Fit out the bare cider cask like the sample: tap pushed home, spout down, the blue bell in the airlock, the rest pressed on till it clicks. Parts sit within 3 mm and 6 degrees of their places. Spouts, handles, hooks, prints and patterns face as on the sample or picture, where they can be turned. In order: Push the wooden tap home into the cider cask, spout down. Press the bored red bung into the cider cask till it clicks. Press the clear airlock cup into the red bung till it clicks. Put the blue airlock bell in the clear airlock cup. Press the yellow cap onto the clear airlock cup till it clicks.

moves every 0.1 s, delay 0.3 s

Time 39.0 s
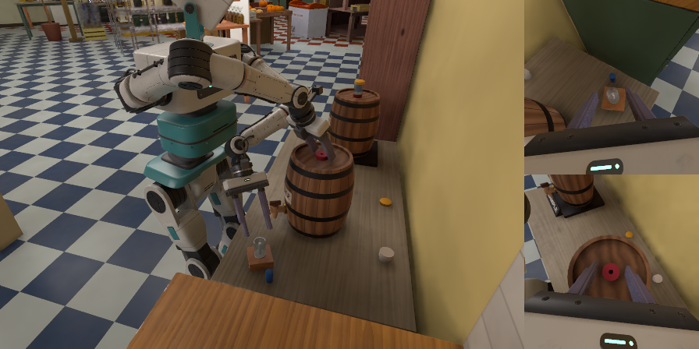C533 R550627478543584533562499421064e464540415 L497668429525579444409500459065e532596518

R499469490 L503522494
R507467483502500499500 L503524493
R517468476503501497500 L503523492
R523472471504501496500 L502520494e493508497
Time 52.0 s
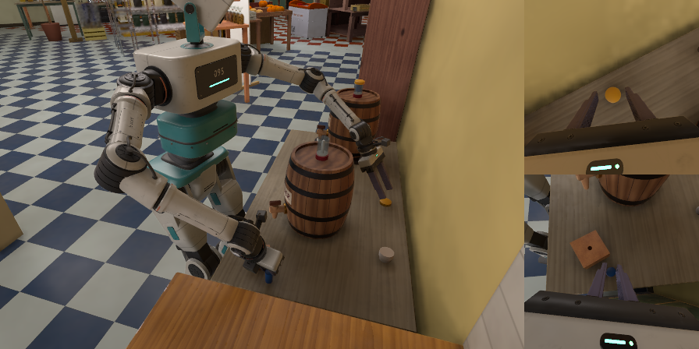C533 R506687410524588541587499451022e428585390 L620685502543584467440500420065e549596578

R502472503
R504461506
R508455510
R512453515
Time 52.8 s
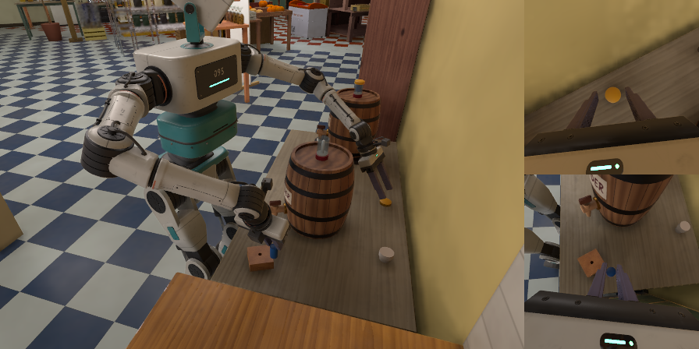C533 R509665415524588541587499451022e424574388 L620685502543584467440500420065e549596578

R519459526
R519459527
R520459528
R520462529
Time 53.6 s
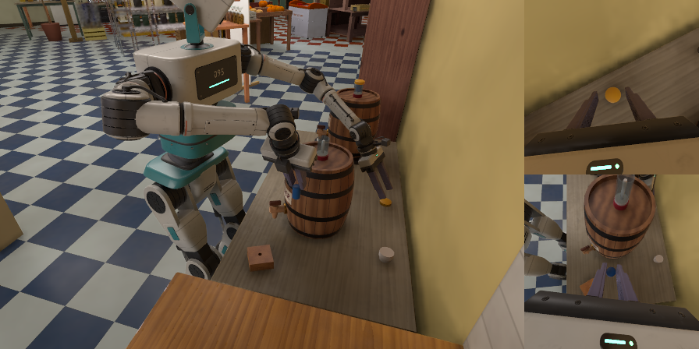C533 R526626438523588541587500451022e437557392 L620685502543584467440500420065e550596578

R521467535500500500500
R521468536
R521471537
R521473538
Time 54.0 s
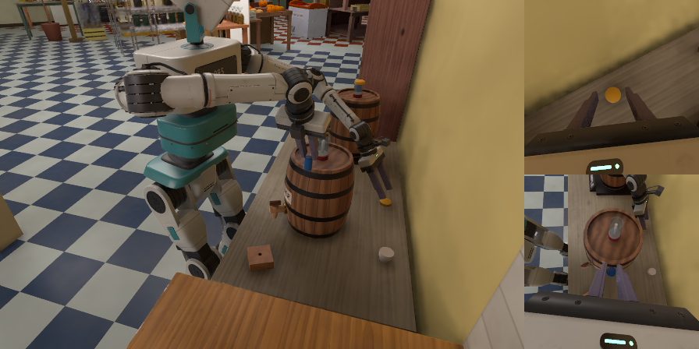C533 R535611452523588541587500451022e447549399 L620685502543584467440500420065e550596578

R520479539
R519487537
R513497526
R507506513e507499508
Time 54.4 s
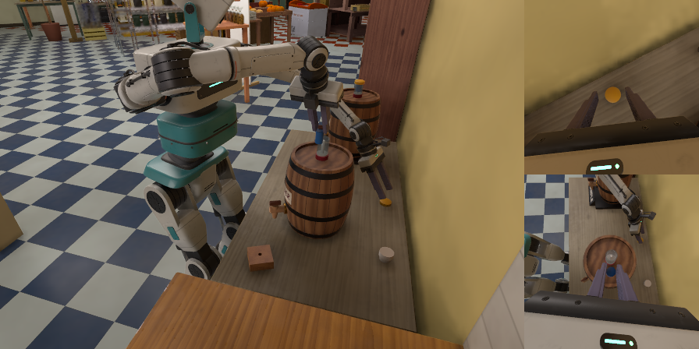C533 R544598468523588541587500451022e459542409 L620685502543584467440500420065e549596578

R502507504
hold
hold
hold
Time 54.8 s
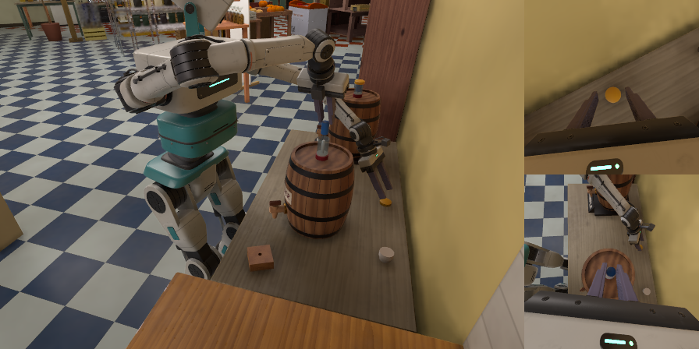C533 R549598478523588541587500451022e466540417 L620685502543584467440500420065e549596578

R500503500
R500507500
R500509499
R500509499
R500510500
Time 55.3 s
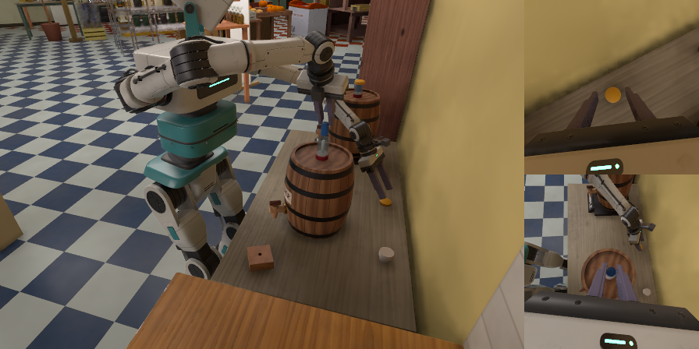C533 R549599478523588541587500451022e466540417 L620685502543584467440500420065e549596578

R500511500
R500513500
R500514500
R500512500
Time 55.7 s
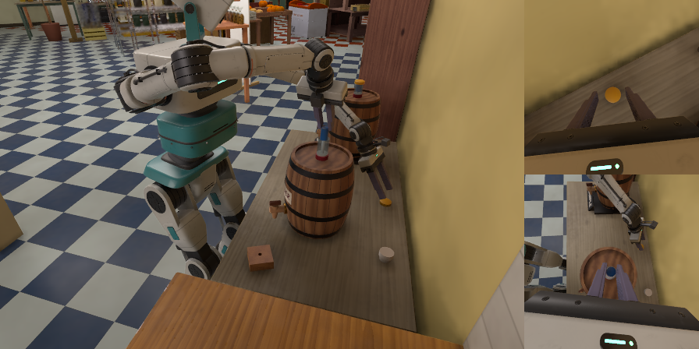C533 R549603478523588541587500451022e466542416 L620685502543584467440500420065e549596578

R500510500500500500510
R500506500500500500509
hold
hold
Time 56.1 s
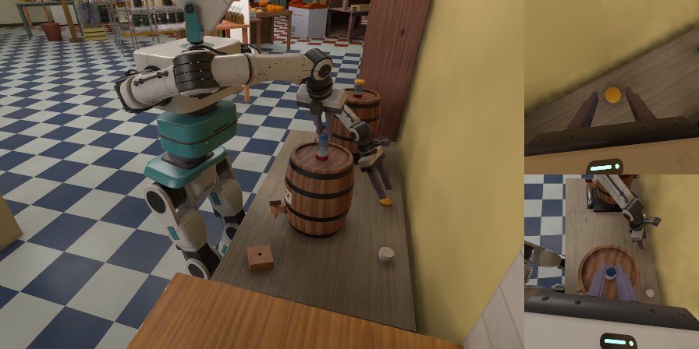C533 R549608478523588541587500451022e467544415 L620685502543584467440500420065e549596578

hold
hold
hold
hold
R499494498 L501504499
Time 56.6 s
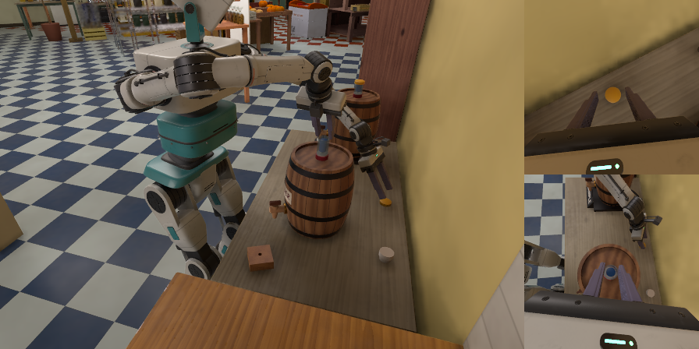C533 R549610478523588541587500451031e467545415 L620685502543584467440500420065e549596578

R498486496500500500533 L502509499
R496477487500499499500 L503514498
R494472477 L504517497
R492475465500498498500 L503516496
R491481458499496496500e478498482 L503511497500499500467
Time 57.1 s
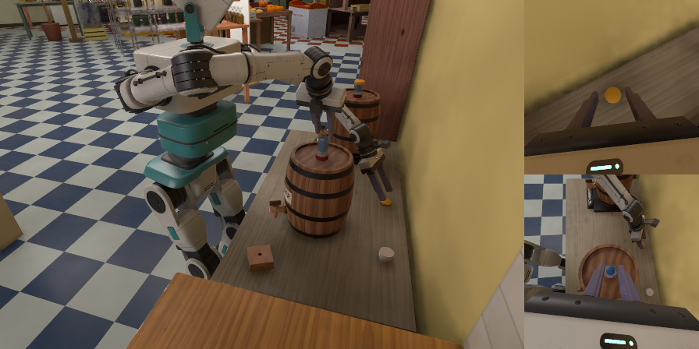C533 R549607477523588541587500451031e466544415 L621687502543584467440500420065e549597577

R491487455499496496500e478500482
R492491459499496497500 L500502500
R495494470500497497500
R497497481
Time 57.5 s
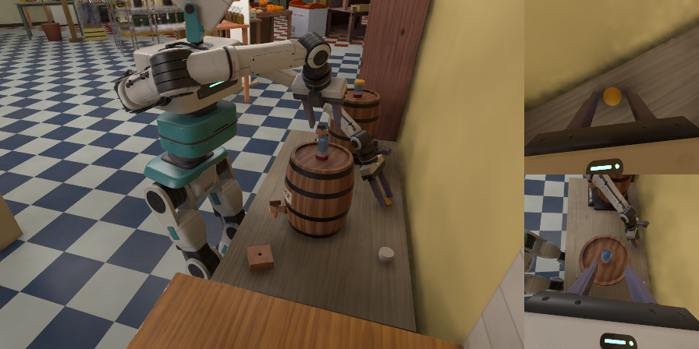C533 R545596463526587542589496454064e458542408 L622694501543584467440500420065e548601571

R498499491
R499500498499500500500
hold
hold
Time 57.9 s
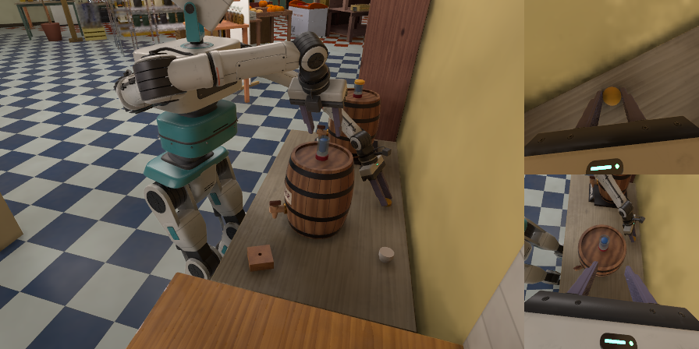C533 R543593449528586542590492458064e452544403 L622694501543584467440500420043e548601571

hold
L500492500
L500483500
L497469499
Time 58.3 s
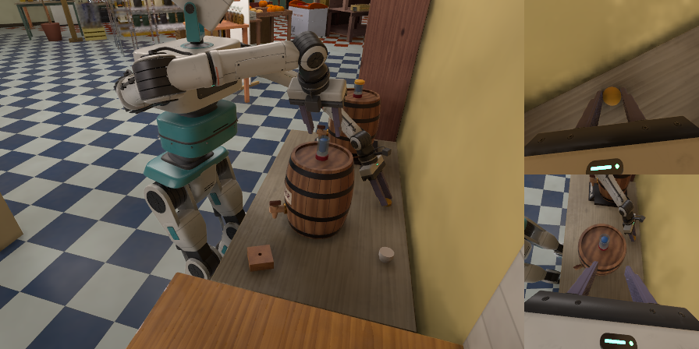C533 R543593449528587542590491458064e451544403 L622694501543584467440500420043e548601571

L493458497
L489451496
L485449495e504474519
L482449493e503474517
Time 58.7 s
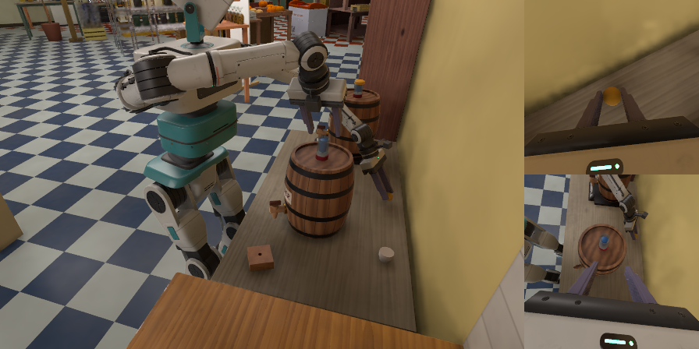C533 R543593449528587542590491458064e451544403 L621684500544584467440500420043e549598575

L479450492e502478513
L477451492e501480511
L476452491e501479508
L475453490500501500500
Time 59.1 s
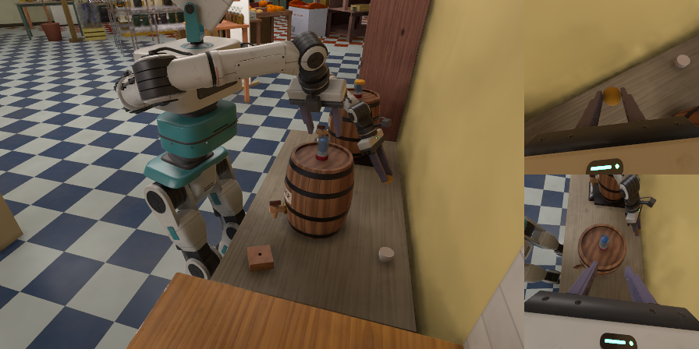C533 R543593449528587542590491458064e451544403 L616665498544584467440500420043e551587583

L474454490
L472455490
L470456489
L468457488
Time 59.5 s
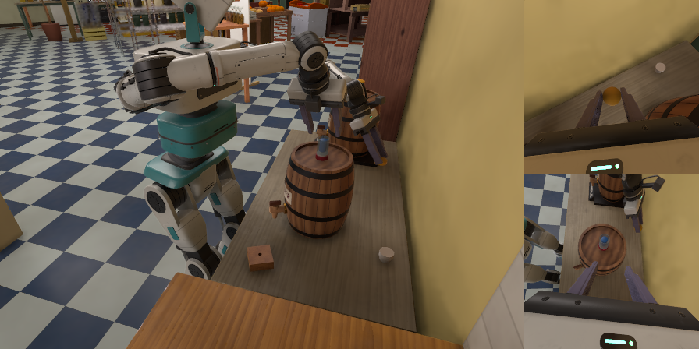C533 R543593449528587542590491458064e451544403 L604641494544583467440500420043e551578587

L467458487e502480491
L465460487
L463462487
L461465486
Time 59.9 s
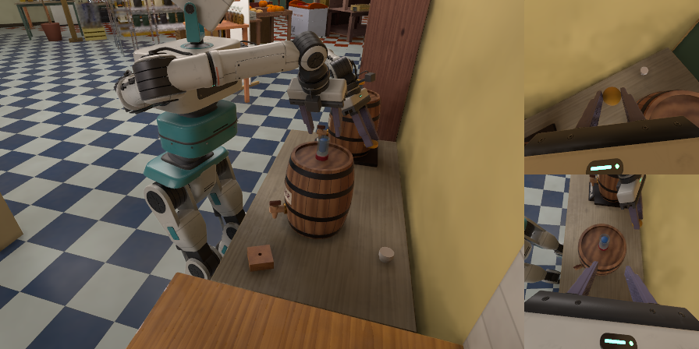C533 R543593449528587542590491458064e451544403 L591621490544583467440500420043e552572587

L458469485
L455476484
L453484483
L455497483e500487471
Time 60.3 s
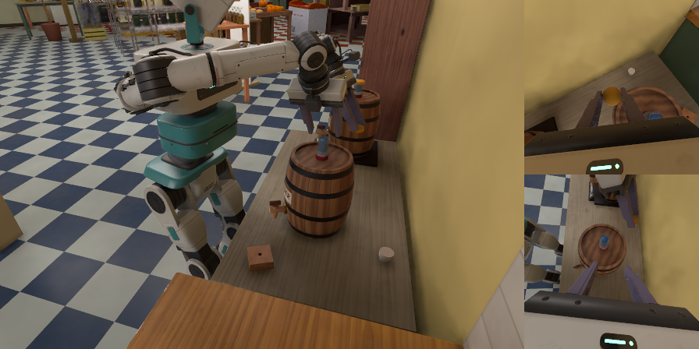C533 R543593449528587542590491458064e452544403 L574605484544584467440500420043e553563581

L460510486
L474516491
L488516496500501501500
L496510499
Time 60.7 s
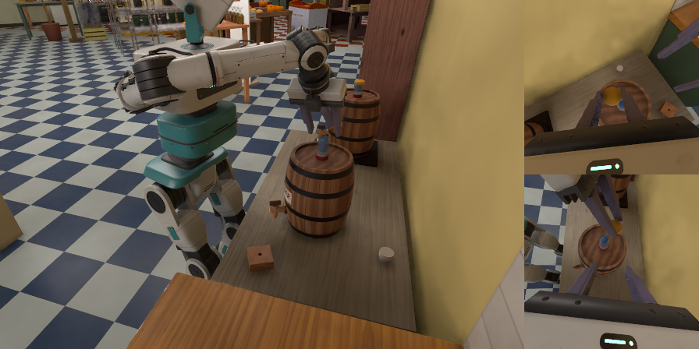C533 R543593449528587542590491458064e452544403 L554600477544584467440501420043e553557569

hold
hold
hold
L501504500
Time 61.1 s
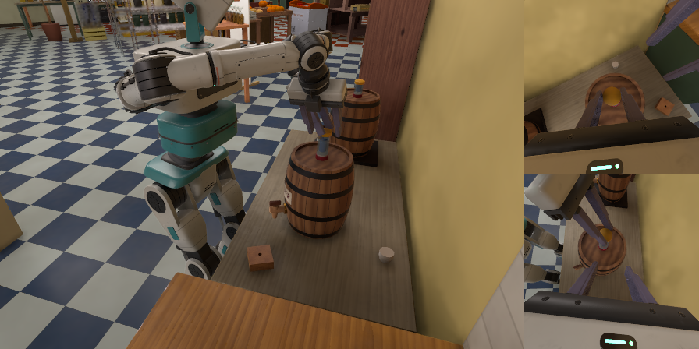C533 R543593449528587542590491458064e451544403 L549606475543584467439500421043e553558564

L501508500
L500509500
L500509500
L500510500
L500511500
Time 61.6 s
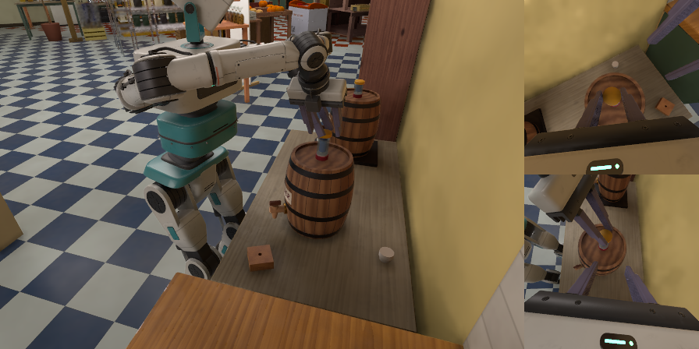C533 R543593449528587542590491458064e451544403 L549607475543584467439500421043e553559564

L500517500
L501519499
L500521500
L501525500
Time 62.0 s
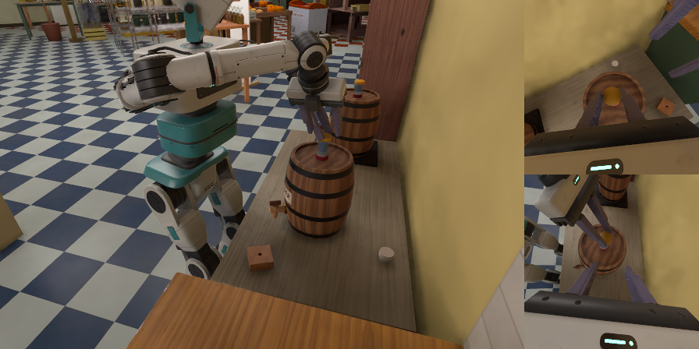C533 R542593449528587542590491458064e451544403 L549611475543584467439500421043e554561564

R503502498 L501525500
L501526500
hold
hold
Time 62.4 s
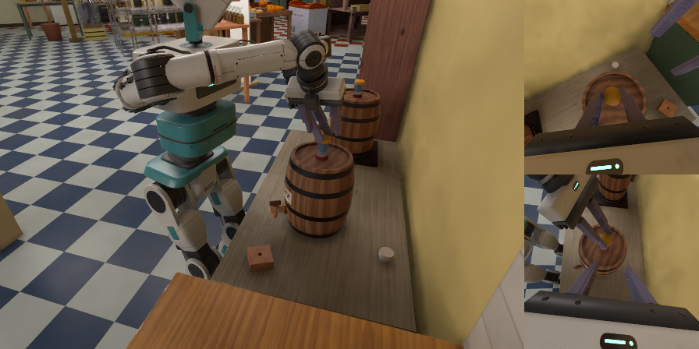C533 R542593450528587542590491458064e451543403 L549612475546582465439500420043e554562565

L501519500
L500513500
L500506500
L500501500e499493499
L500499500e499494499
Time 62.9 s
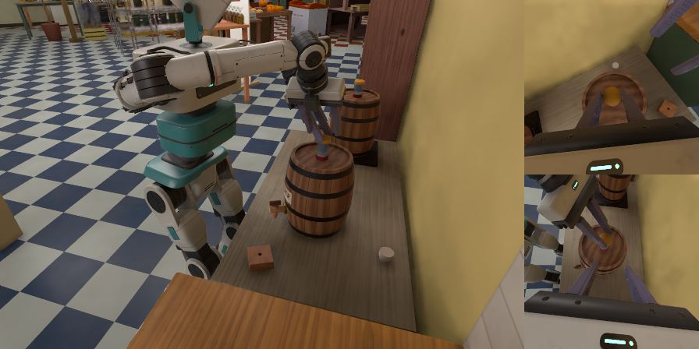C533 R542593449528587542590491458064e452544403 L549612475546581465439500420043e554563565

hold
hold
hold
hold
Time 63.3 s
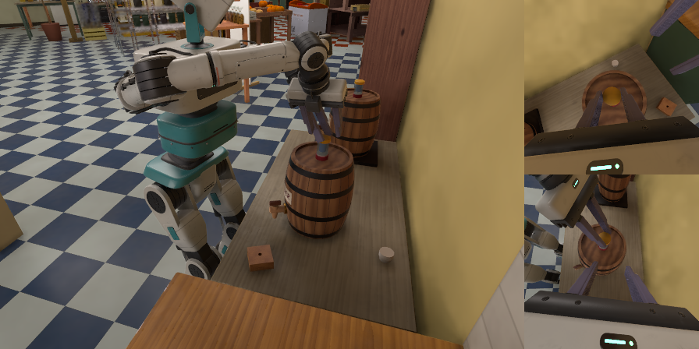C533 R543593449528587542590491458064e452544403 L549612475543584467439500421043e554561564

L500499500500500500523
hold
hold
hold
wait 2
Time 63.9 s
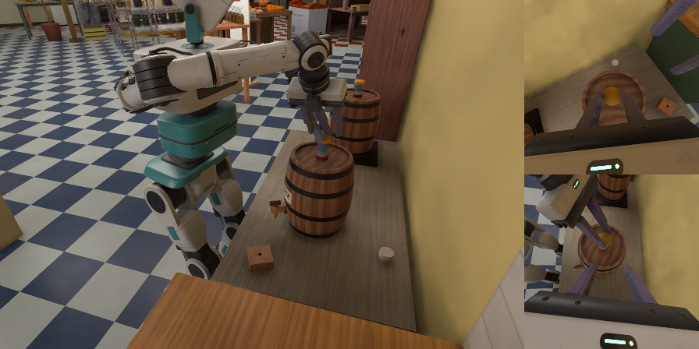C533 R543593449528587542590491458064e452544403 L549612475543584467439500421047e554561564

L499497501
L497490502
L496478503
L496465504499500498500
L498455503496500496500
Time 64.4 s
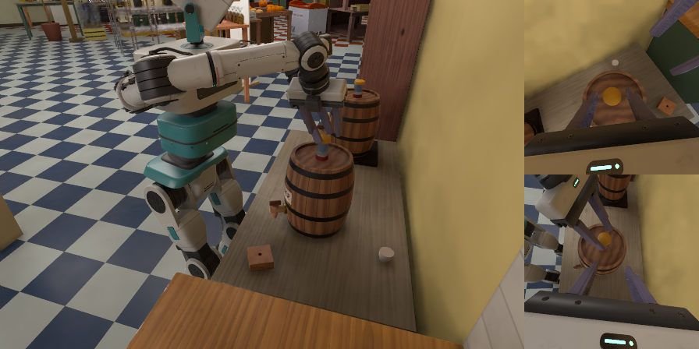C533 R543593449528587542590491458064e452544403 L549611475543584467439500421066e554561564

L502452500494500493500
L504459499494499493500e495480504
L504472498496499495500
L503484499498500497500
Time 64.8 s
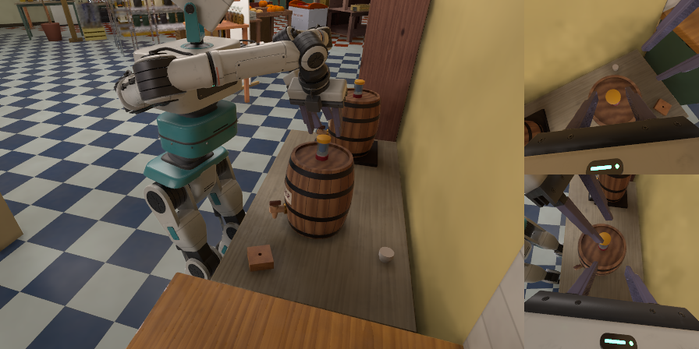C533 R543593449528587542590491458064e452544403 L547599477545582466439500421066e552554565

hold
hold
hold
hold
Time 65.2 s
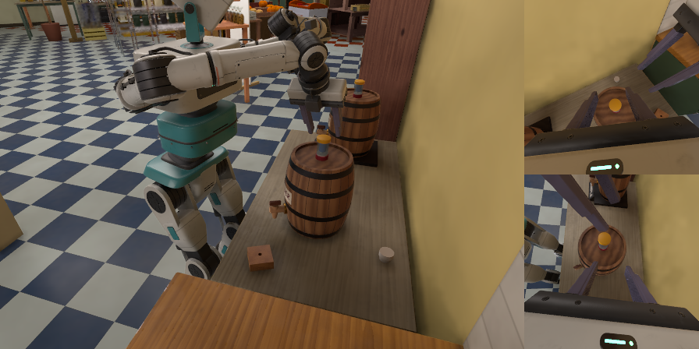C533 R543593449528587542590491458064e452544403 L549583476552575460440499420066e551548567

hold
hold
hold
hold
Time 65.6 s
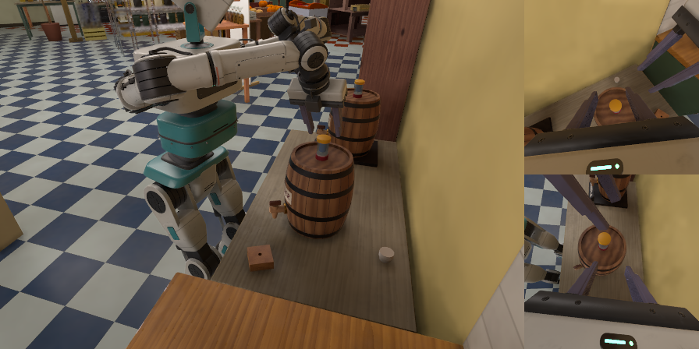C533 R543593449528587542590491458064e452544403 L549583476552575460440499420066e551548567

hold
hold
hold
hold
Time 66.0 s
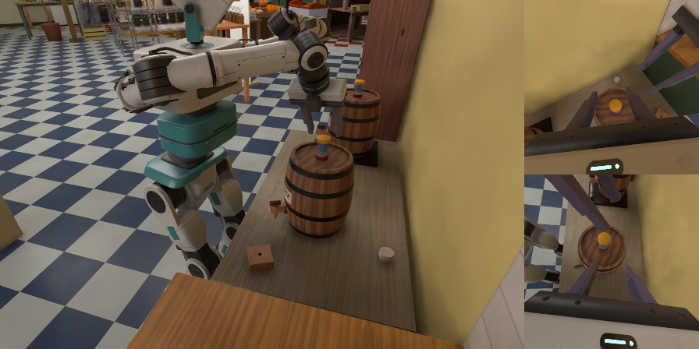C533 R543593449528587542590491458064e452544403 L549583476552575460440499420066e551548567

done
